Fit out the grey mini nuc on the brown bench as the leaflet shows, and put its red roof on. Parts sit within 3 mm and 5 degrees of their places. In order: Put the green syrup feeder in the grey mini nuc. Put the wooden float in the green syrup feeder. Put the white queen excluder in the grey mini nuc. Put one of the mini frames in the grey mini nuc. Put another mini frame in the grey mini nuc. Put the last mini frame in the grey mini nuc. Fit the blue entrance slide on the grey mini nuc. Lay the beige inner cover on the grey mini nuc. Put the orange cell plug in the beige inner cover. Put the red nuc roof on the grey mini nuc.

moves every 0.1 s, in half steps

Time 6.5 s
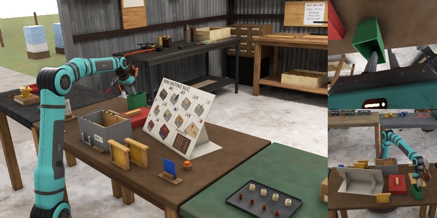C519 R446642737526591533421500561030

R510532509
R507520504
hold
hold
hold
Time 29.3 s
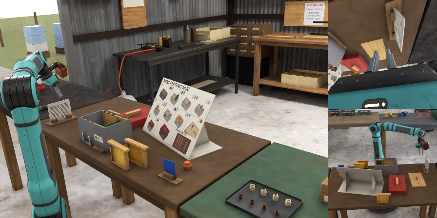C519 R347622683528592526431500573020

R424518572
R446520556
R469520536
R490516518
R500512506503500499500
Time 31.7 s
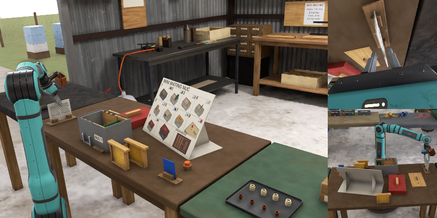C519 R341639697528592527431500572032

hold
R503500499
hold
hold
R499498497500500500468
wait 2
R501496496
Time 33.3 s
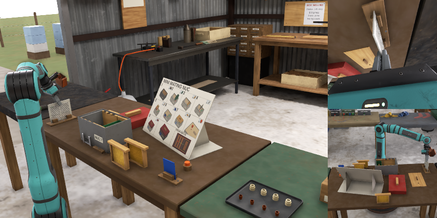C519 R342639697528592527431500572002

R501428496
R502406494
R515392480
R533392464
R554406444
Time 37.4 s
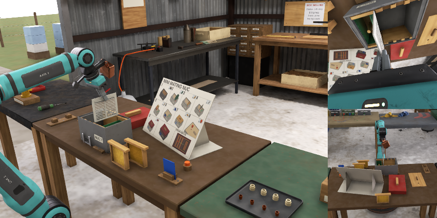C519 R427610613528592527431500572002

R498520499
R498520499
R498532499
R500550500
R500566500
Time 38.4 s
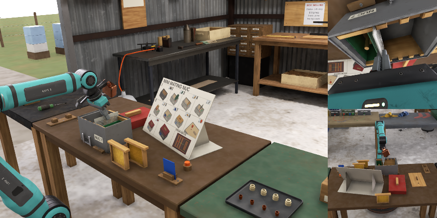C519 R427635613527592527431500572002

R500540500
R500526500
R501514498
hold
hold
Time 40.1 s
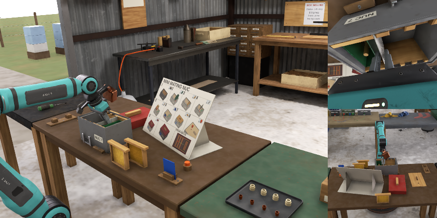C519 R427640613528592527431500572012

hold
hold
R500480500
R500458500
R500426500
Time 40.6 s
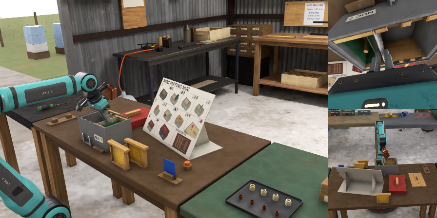C519 R427637613528592527431500572012

R501408496500504500500
R513414481500516500500
R524438466500530500500
R534468454498540499500
R535486451498544499500
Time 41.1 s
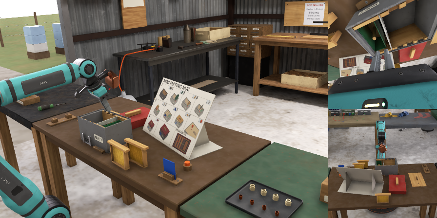C519 R430621608531592523443500582012

R536496449498544499500
R534500448500544500500
R534502448500544500500
R534504448500544500500
R534506448498544499500
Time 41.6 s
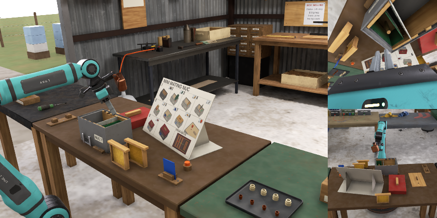C519 R439621595537592509478499597012

R534508448498544499500
R534510448497544501500
R534510448497544501500
R534510448498544499500
R532510447498546499500
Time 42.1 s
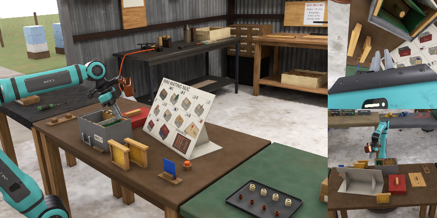C519 R447624583537593495513500599012

R532510447500544500500
R532512447500544500500
R532512447500544500500
R532512447498544499500
R532514447498544499500
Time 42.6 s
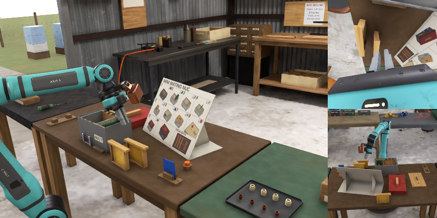C519 R454627571533593483547499588012

R532516447498544499500
R529518449498542499500
R528520452500538500500
R526524460500528500500
R519524468500520500500
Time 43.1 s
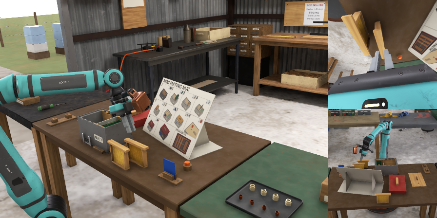C519 R461632561527593474570499571012

R511520480
R506514489
R501508496
hold
hold
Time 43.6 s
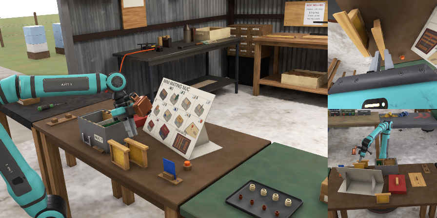C519 R462635559526593473572500569012

hold
R501504496500502500534
R502512494
R504516493
R502518492
R502520492
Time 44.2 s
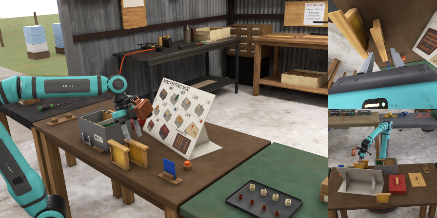C519 R463638558526593473573500568046

R505522491
R508526490
R508528490
R505524491
R502518494
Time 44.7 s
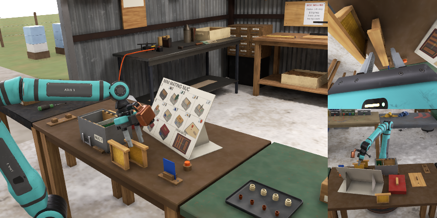C519 R465644556526593473573500568046

R501508496
hold
hold
hold
R499498497500500500468
hold
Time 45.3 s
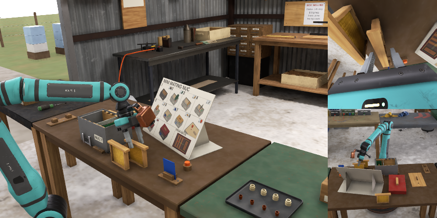C519 R465645556526593473573500568034

hold
R498498499
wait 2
R498480499
R498458499
R495424503500496500500
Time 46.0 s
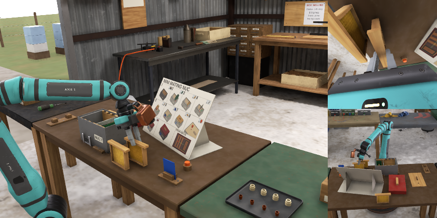C519 R465642556526593473573500568021

R491400508500492500500
R483384520500484500500
R477380530500478500500
R467390544500468500500
R462404553500462500500
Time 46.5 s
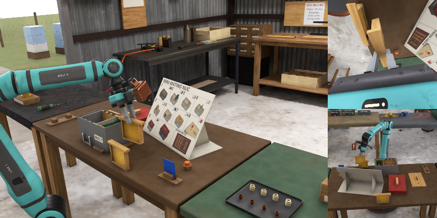C519 R462617561529593476563500578021

R458426558500456500500
R457444560500456500500
R457458560502454501500
R457470562502456501500
R457478562502456501500
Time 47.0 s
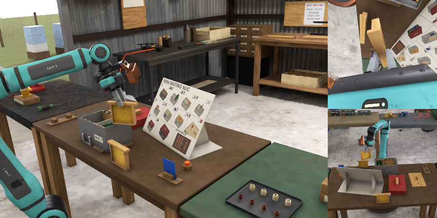C519 R452604575535593487532501595021

R457484562502456501500
R457490562502454501500
R457494562502454501500
R457498562502454501500
R455498561502456501500
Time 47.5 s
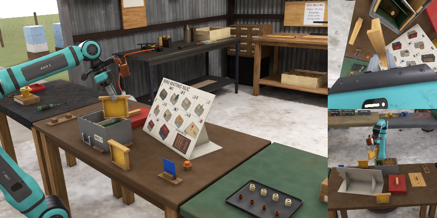C519 R442602590538593501497501600021

R454500563502456501500
R454500563502456501500
R454502563502454501500
R455502561502454501500
R454504563501454503500
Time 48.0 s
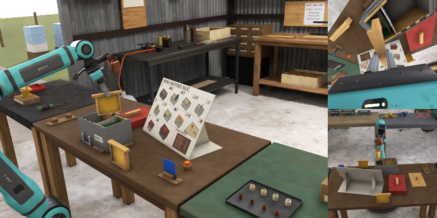C519 R432602604535593514462501592021

R455506561501456503500
R455510559499458502500
R459514554500462500500
R467518544502468501500
R477522532502478501500
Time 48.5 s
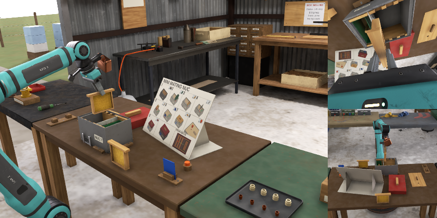C519 R423603616529593523437501577021

R486520517502488501500
R494516506
R497510501
hold
hold
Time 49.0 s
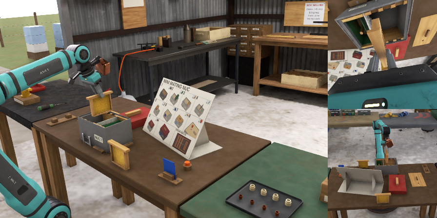C519 R420607619527593526431500572021

hold
R500514500
R500534500499500502500
R500556500
R499570497
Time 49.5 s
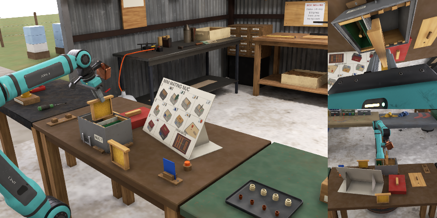C519 R420615619526593526431500572021

R499584497502500501500
R499590497
R498582499
R498566499
R498544499
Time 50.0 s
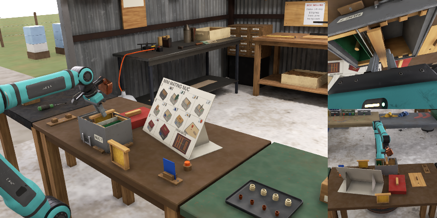C519 R420632619526593526431499572021

R500528500
R500518500
R500516500
R500514500
R499512497
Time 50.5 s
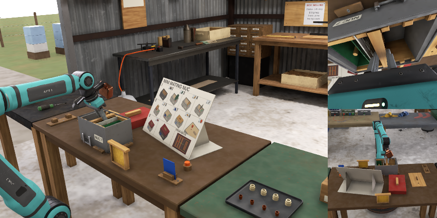C519 R420638619526593526431499572021

hold
hold
R500500500
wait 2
R500500500500500500510
R500500500500500500507
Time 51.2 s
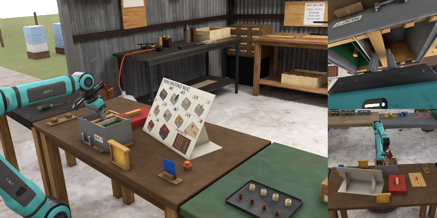C519 R420638619526593526431499572029

hold
hold
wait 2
R498478499
R498456499
R498422499
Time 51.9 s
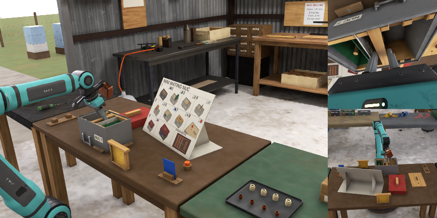C519 R420636619526593526431499572028

R501402496500502500500
R508408482500514500500
R516434463498528499500
R521464448498540499500
R523484442500544500500
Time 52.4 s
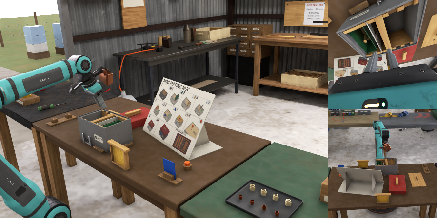C519 R423618614530593522442499582028

R524496440500546500500
R522502440498546499500
R522506440498546499500
R524508440498546499500
R522510440500546500500
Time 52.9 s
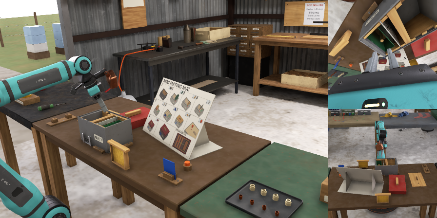C519 R428619600535593510475499597028

R522510440498546499500
R522512440498546499500
R522514440498546499500
R522514440497546501500
R522514440497544501500
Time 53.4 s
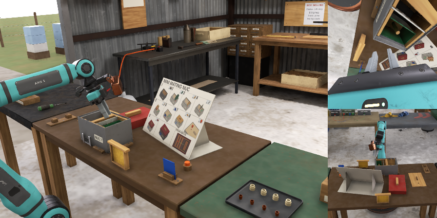C519 R433622586536593496512499599028

R522514440498544499500
R522514440498546499500
R520516439500546500500
R522518440500546500500
R522518440498546499500
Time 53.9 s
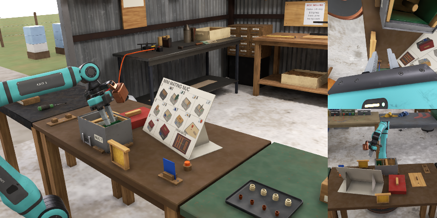C519 R438625574532593485543499590028

R522520440497546501500
R519522441497544501500
R519524443500540500500
R517526453498532499500
R516528463498522499500
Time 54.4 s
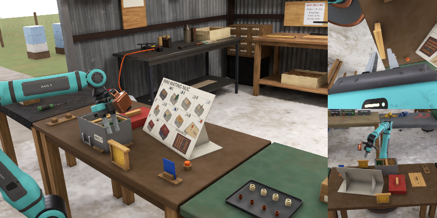C519 R442630560525594475571499570028

R511524478
R506518487500504500500
R502510494
hold
hold
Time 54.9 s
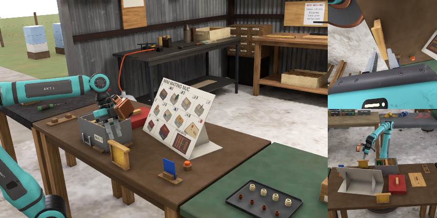C519 R444634556523593473576500565028

hold
R504516495500500500518
R508532490
R511546485
R509546484
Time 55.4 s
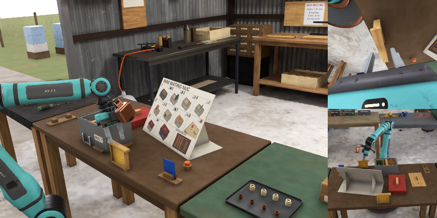C519 R445638555523593473576500565046

R508536488
R505524491
hold
hold
hold
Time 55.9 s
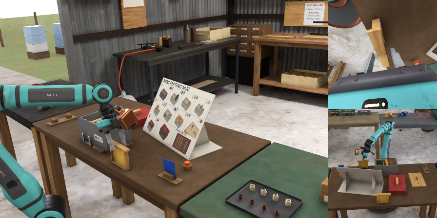C519 R447645553523593473576500565046

R500500500500500500468
hold
hold
hold
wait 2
R499480497
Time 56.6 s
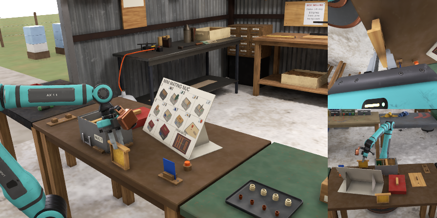C519 R447645554523593473576500565021

R498458499
R497428501500498500500
R498404506500496500500
R493388515500490500500
R489382526500482500500
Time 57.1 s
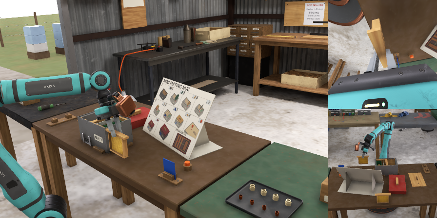C519 R446629555524593474574500567021

R482386541500472500500
R477398551500466500500
R472418560500460500500
R471436564500458500500
R472454567502456501500
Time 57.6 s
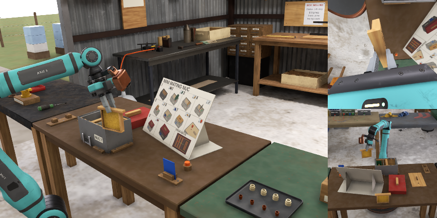C519 R441607567530593480554501584021

R472466567502456501500
R470476566502456501500
R470482566502456501500
R469488568502456501500
R471494568502456501500
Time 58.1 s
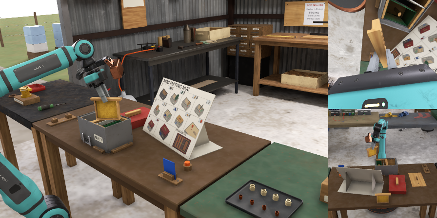C519 R434601582535593492522501598021

R469498568502456501500
R469500568502456501500
R469502568502458501500
R469502568502458501500
R469504568501456503500
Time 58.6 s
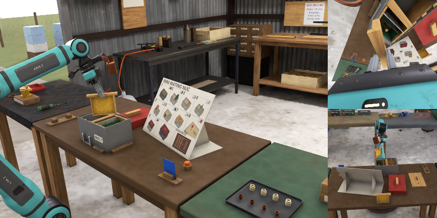C519 R427600597536593504488500599021

R467504567501456503500
R467506569502456501500
R467506569502456501500
R467508567502456501500
R467510567500456500500
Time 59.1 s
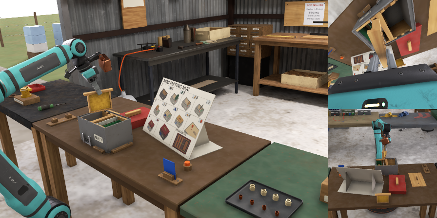C519 R420602613532593516454500589021

R469512563500460500500
R471514558502462501500
R477518545501470503500
R483522532501478503500
R490520518
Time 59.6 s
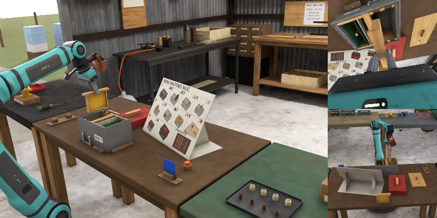C519 R414605625526594524432500573021

R496516507
R498508499
R499504497
hold
hold
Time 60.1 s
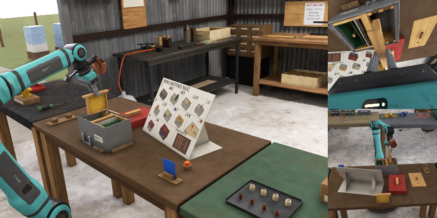C519 R414608626525594525431500572021

hold
R498514499
R498532499
R498556499
R498570499
R498584499
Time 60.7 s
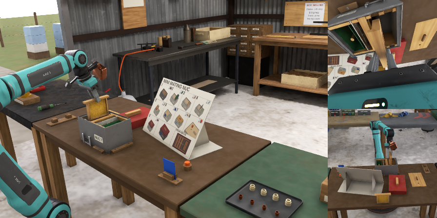C519 R414615626525594525431500572021

R500590500
R500582500
R498568499
R498546499
R499528497
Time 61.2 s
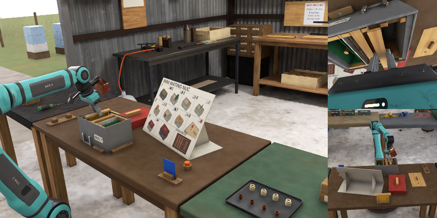C519 R414634626525594525431500572021

R500518500
R498516499
R498514499
R500512500
R500506500
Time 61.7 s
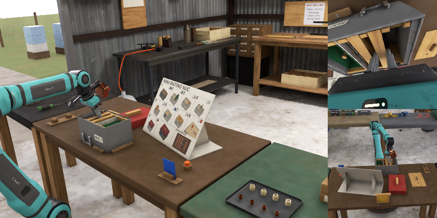C519 R414638626525594525431500572021

hold
hold
R498500499503498499510
R498500499501498498507
hold
